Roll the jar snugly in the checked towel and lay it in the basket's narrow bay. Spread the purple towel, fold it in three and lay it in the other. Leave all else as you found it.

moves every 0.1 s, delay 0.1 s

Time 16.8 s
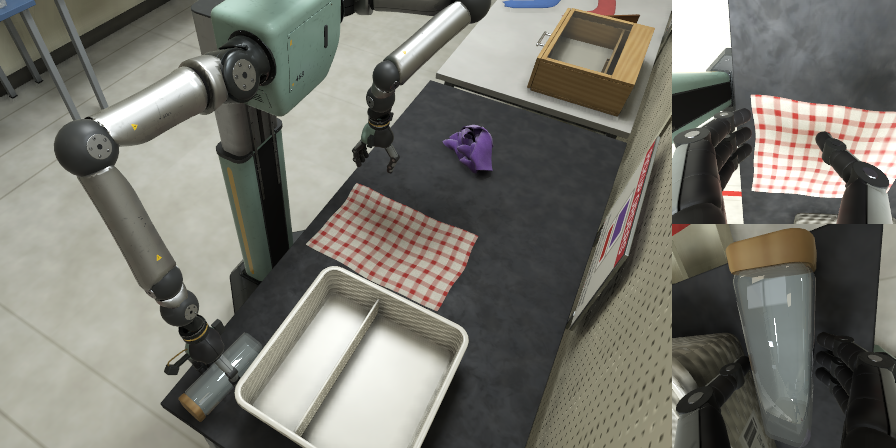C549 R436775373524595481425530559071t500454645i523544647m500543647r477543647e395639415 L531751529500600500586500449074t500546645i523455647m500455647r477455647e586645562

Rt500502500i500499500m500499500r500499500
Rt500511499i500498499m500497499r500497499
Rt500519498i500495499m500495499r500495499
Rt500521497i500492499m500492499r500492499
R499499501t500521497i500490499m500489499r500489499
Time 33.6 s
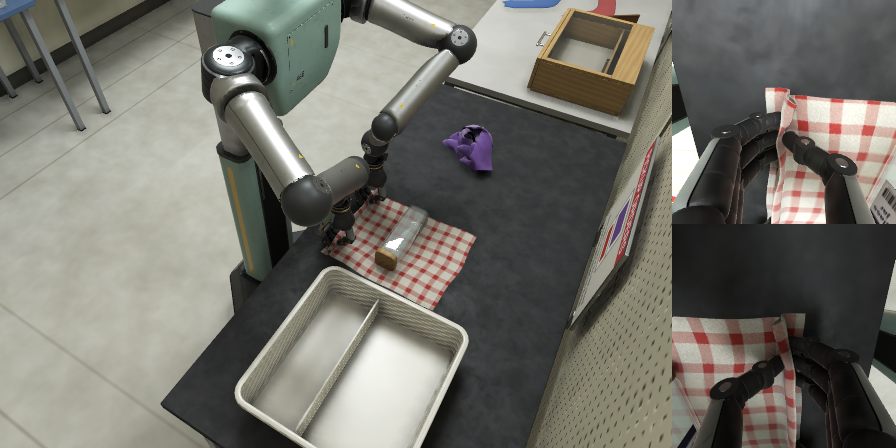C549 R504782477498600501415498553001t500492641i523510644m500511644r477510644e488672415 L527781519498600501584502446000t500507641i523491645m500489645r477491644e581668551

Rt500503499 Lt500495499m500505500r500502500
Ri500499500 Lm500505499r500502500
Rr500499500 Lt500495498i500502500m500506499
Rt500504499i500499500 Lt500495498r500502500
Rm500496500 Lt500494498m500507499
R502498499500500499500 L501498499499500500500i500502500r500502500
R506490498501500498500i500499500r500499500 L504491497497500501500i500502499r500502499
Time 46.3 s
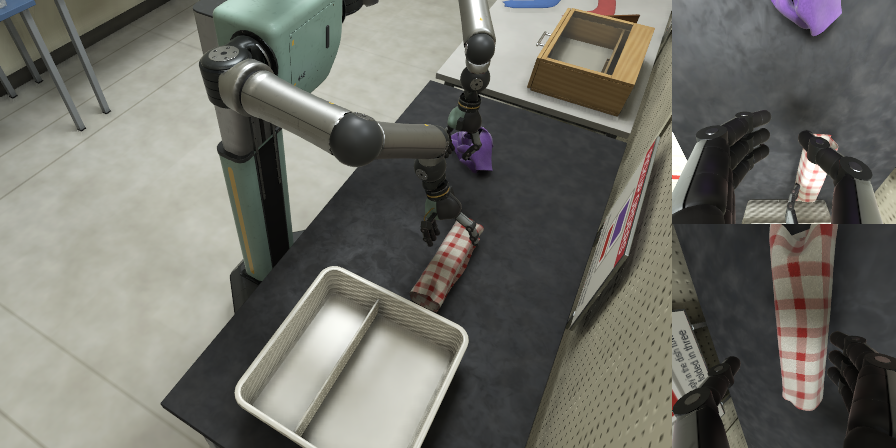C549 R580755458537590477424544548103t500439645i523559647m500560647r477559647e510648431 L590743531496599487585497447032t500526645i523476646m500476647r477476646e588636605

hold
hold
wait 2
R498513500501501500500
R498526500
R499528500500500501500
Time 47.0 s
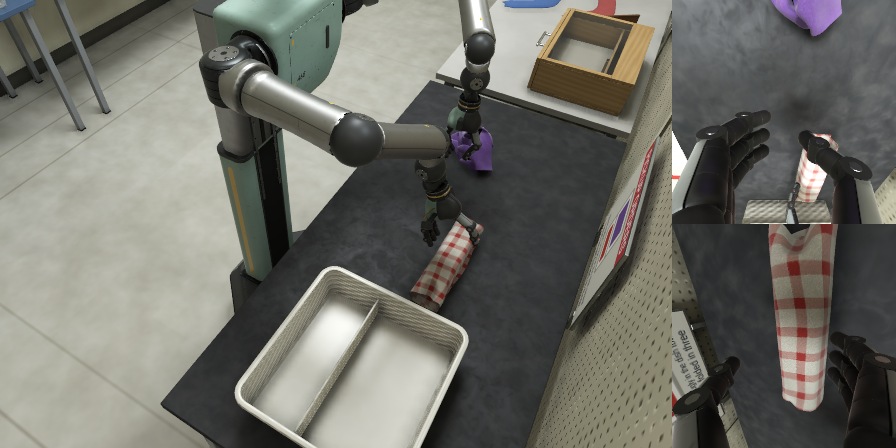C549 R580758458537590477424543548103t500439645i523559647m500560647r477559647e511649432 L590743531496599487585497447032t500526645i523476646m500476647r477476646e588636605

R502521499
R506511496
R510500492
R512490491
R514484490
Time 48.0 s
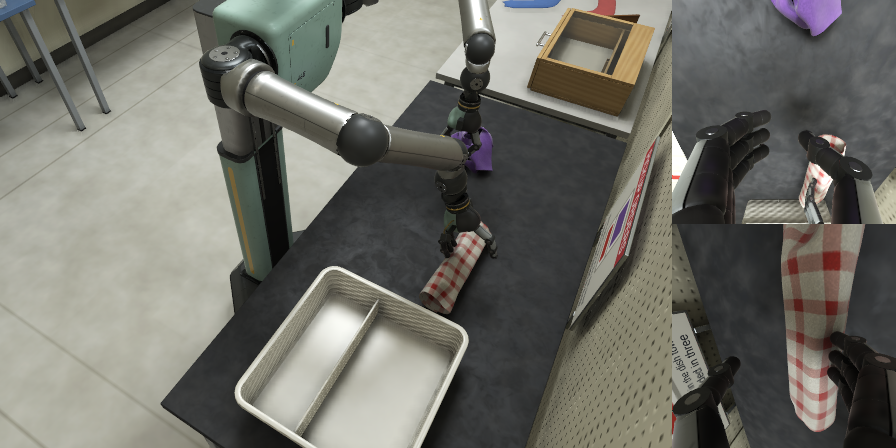C549 R593759451536590477423543548103t500439645i523560647m500560647r477560647e514651436 L590743531496599487585497447032t500526645i523476646m500476647r477476646e588636605

R521495486m500499500
R519498488
R514497490
R502494498
R491492504
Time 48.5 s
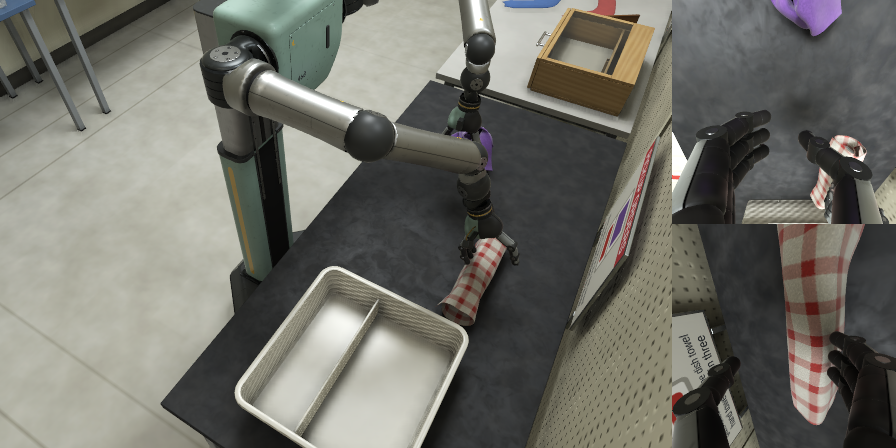C549 R604757443536591477423543548102t500439645i523559647m500559647r477559647e517653440 L590743531496599487585497447032t500526645i523476646m500476647r477476646e588636605

R485495508
R483499509
R484502509
R486502507
R491501505
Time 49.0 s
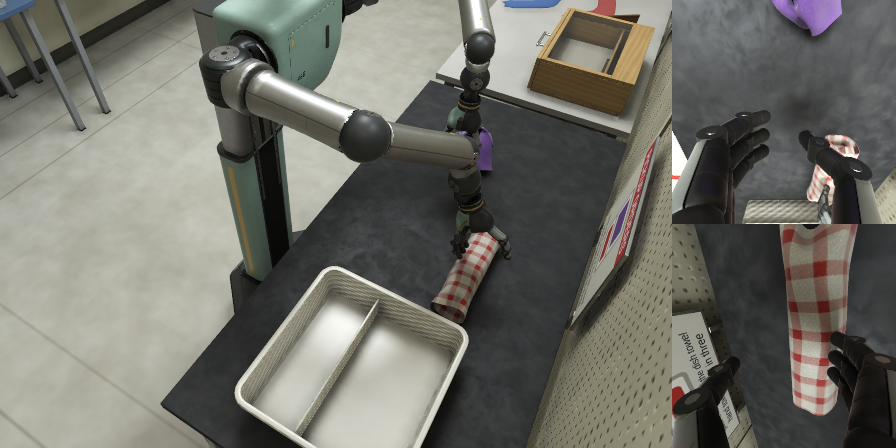C549 R598755447536590477424543548102t500439645i523559647m500559647r477559647e514650436 L590743531496599487585497447032t500526645i523476646m500476647r477476646e588636605

hold
R498499500
R498499500
hold
R498502500502500502500
R499506500503500504500
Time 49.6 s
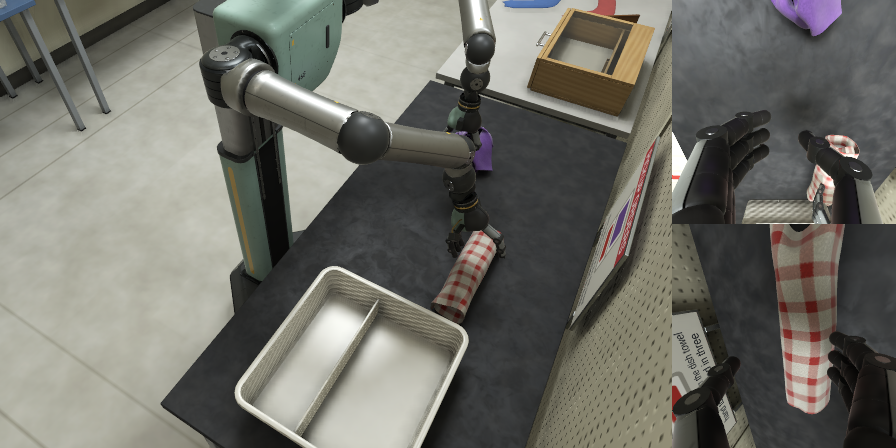C549 R596756449536591477423542548102t500439645i523559647m500559647r477559647e514650436 L590743531496599487585497447032t500526645i523476646m500476647r477476646e588636605

R500513500505500507500
R500519501507500511500
R499523501507500510500
R499524501505500507500
R498525500503500504500
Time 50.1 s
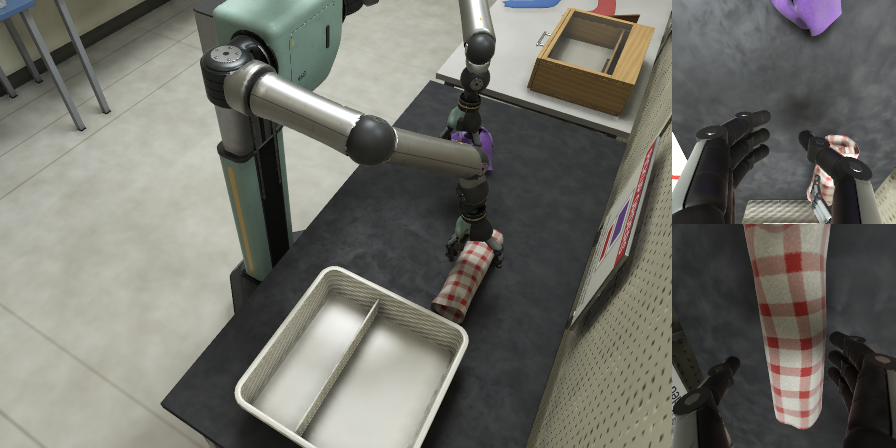C549 R596766449521597487418525552102t500439645i523559647m500559647r477559647e517657441 L590743531496599487585497447032t500526645i523476646m500476647r477476646e588636605

R498524500
R498519500500500500500
R499512500
R499506500
hold
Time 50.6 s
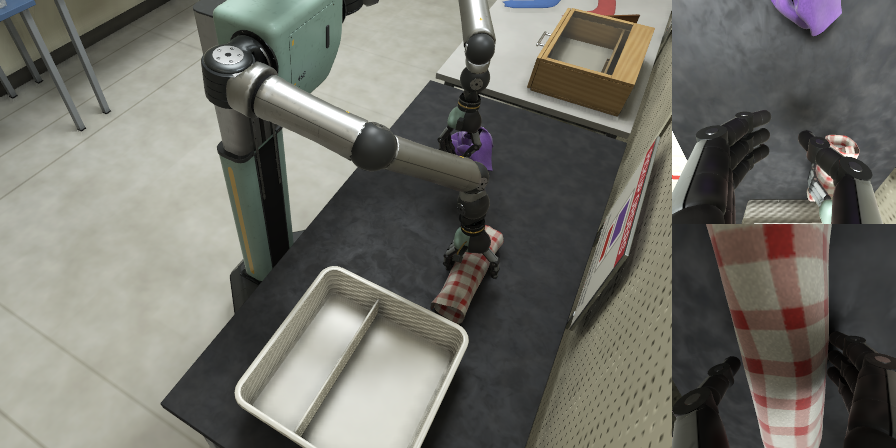C549 R596776449518598489417522552102t500439645i523559647m500559647r477559647e519666447 L590743531496599487585497447032t500526645i523476646m500476647r477476646e588636605

hold
hold
Rt500503500i500497500m500497500r500498500
Rt500506500i500494500m500494500r500494500
Rt500509500i500490500m500491500r500491500
Rt500510500i500489500m500489500r500489500
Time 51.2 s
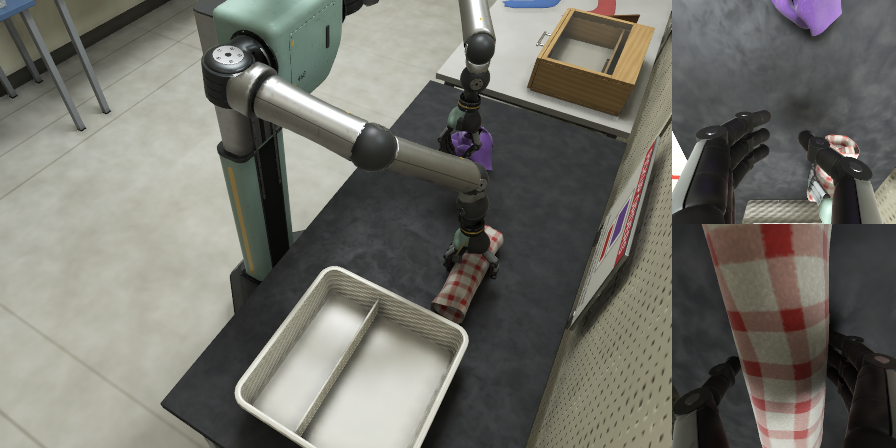C549 R596776449519598489418522552095t500442645i523555647m500555647r477556647e519666447 L590743531496599487585497447032t500526645i523476646m500476647r477476646e588636605

Rt500508500i500488500m500488500r500489500
Rt500506500i500488500m500488500r500489500
Rt500506500i500488500m500488500r500488500
Rt500507500i500488500m500488500r500488500
Rt500508500i500495500m500495500r500490500
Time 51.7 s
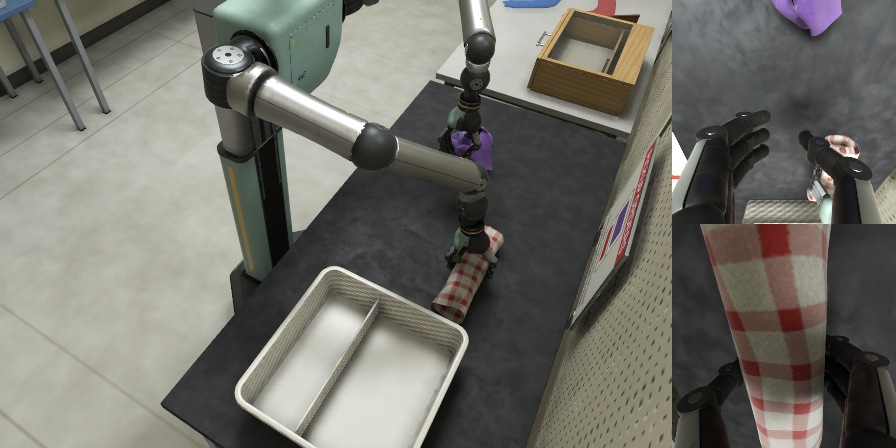C549 R596776449519598489417522552069t500452645i523539647m500539647r477540647e519666447 L590743531496599487585497447032t500526645i523476646m500476647r477476646e588636605

Rt500498500i500495500m500495500r500495500
Ri500499500m500495500r500499500
hold
Rm500495500
Rt500503500m500499500
Rt500512500i500495499m500495499r500495499
Rt500523498i500489498m500489498r500489498
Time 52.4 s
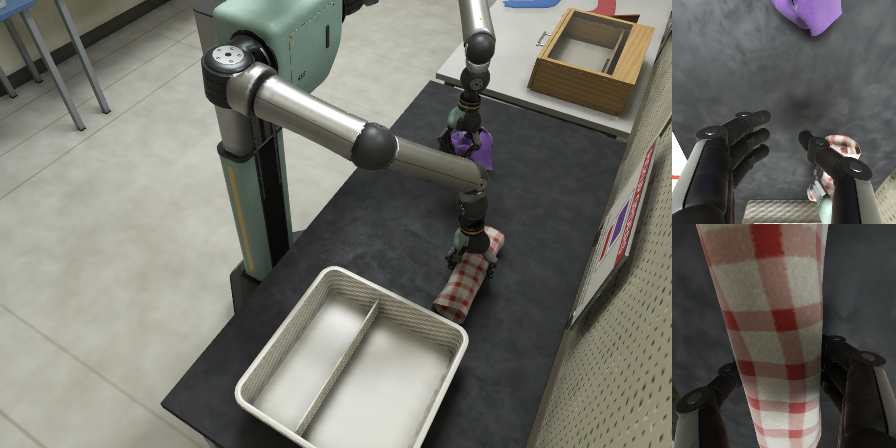C549 R596776449519598489417522552070t500450645i523537647m500537647r477537647e519666447 L590743531496599487585497447032t500526645i523476646m500476647r477476646e588636605

Rt500531495i500485497m500484497r500485497
hold
Rt500529495i500484497m500484497r500484497
hold
hold
R497491501
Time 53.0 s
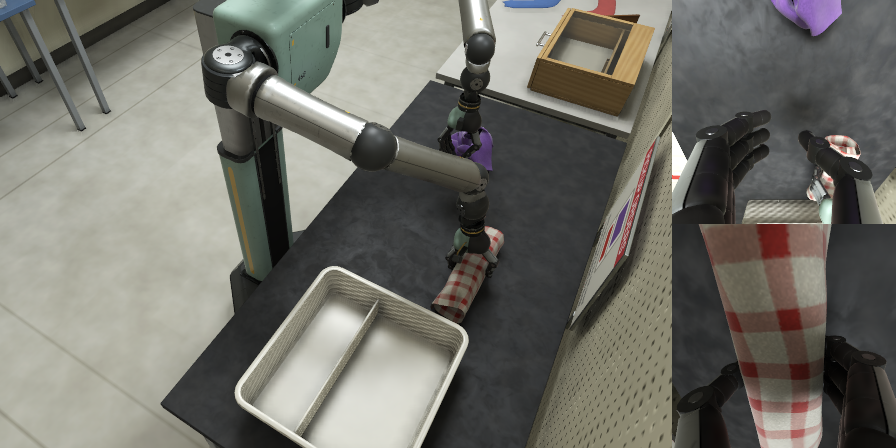C549 R596776449519598489417522552065t500453645i523537647m500537647r477536647e519666447 L590743531496599487585497447032t500526645i523476646m500476647r477476646e588636605

R496482501
R496469501m500483497e498477491
R494458502
R493452503
R492452503
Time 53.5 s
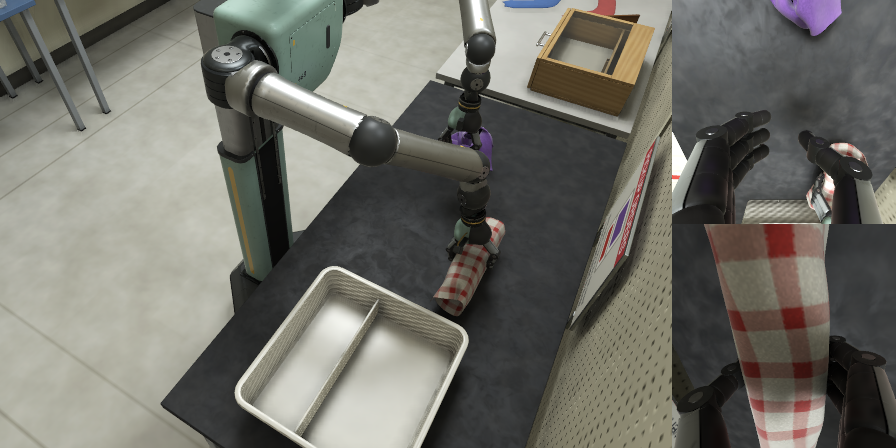C549 R595765450519598489418522552065t500454645i523537647m500536647r477536647e518657442 L591743530496599487585497447032t500526645i523476646m500476647r477476646e588636605

R489456500
R486461496
R479470490
R471478484500499500500
R463487478e473487472
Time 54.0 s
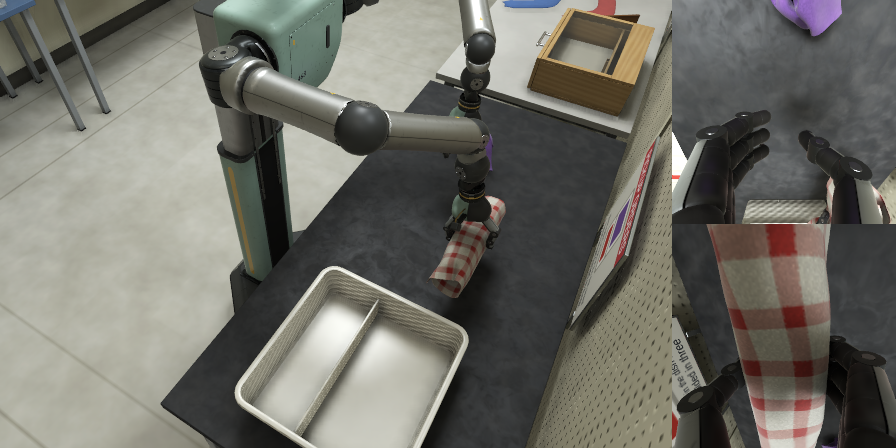C549 R588744449519598489418522552065t500454645i523537647m500536647r477536647e511642433 L590743531496599487585497447032t500526645i523476646m500476647r477476646e588636605

R458493473e469489471
R454497471
R454498470
R454498470
R454498471500499501500
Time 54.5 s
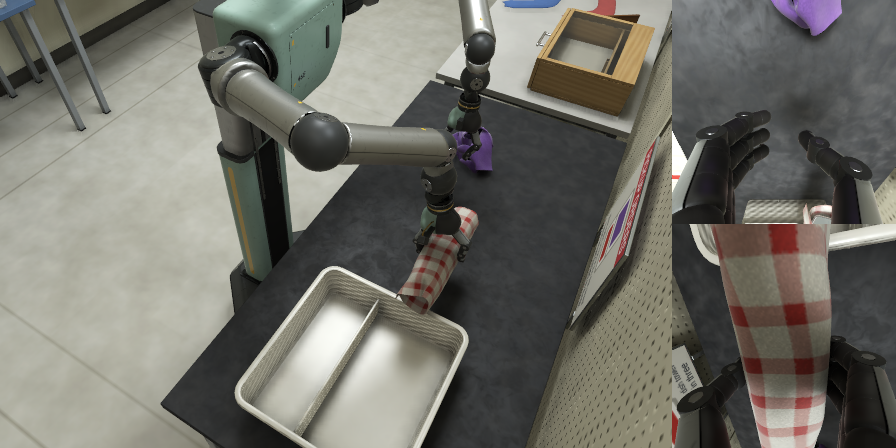C549 R566741435519598489417522552065t500454645i523537647m500536647r477536647e492637416 L590743530496599487585497447032t500526645i523476646m500476647r477476646e588636605

R454499471
R455498471e456499482
R455498471e455500485
R455498471e451508486
R454498471500499500500e446513488
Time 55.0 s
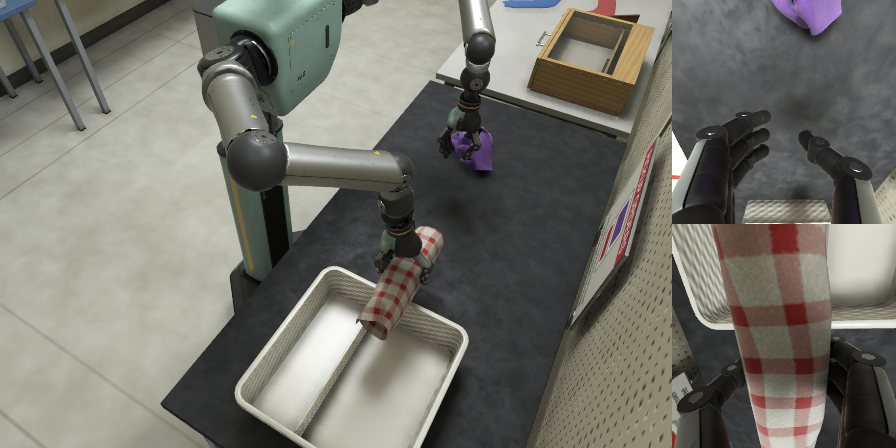C549 R542741418519598489417522551065t500454645i523537647m500536647r477536647e466637404 L590743530496599487585497447032t500526645i523476646m500476647r477476646e588636605

R454499471e448510493
R454498471
R455498472
R455498472e449517503
R456498472e454517507
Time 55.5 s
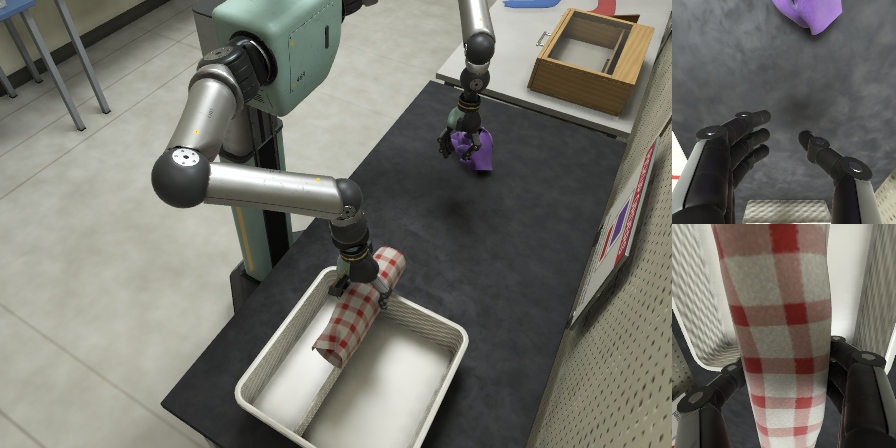C549 R517741402519598490416522550065t500454645i523537647m500536647r477536647e435643401 L590743530496599488585497447032t500526645i523476646m500476647r477476646e588636605

R454498470e455512510
R458498473499499500500e460511512
R468497480
R478498487500500500500
R490497494
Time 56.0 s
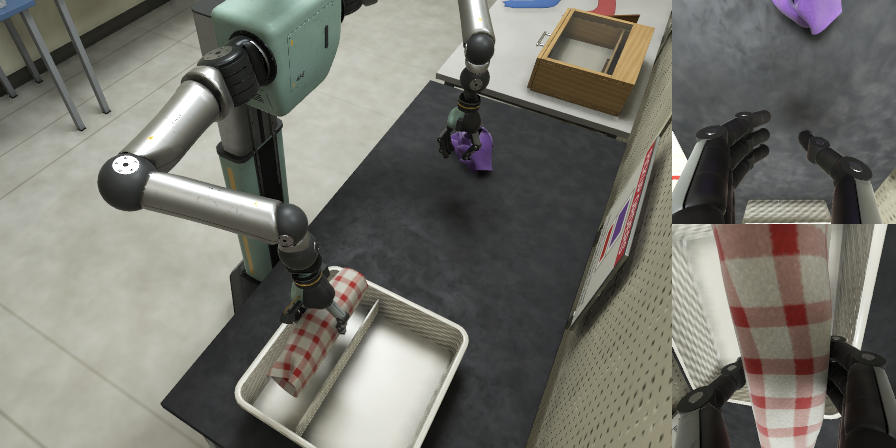C549 R494742387519598489416522549065t500454645i523537647m500536647r477536647e411650406 L590742530496599488585497447032t500526645i523476646m500476647r477476646e588636605

hold
hold
hold
hold
hold
